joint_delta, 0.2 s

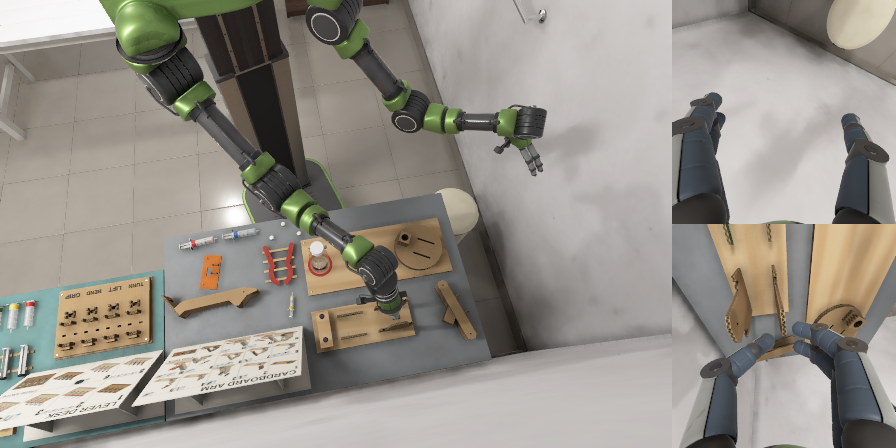R joints -22 53 51 -11 -70 -137, 756 74 1008, -5 26 -96, -96 25 11, 20, tips 0 -19 145, 12 17 146, -12 17 146. L joints 41 37 78 -30 -116 -47, 531 686 992, 33 34 -88, -94 6 -33, 126, tips 0 75 145, 12 -74 147, -12 -74 147. Torso joints 637. Base. Camera 874 -146 2096, -34 15 -93, 44 90 -1

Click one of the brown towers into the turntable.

R499497489497516506501t500500500i500500500m500500500 L500500499500500500500 B500500500
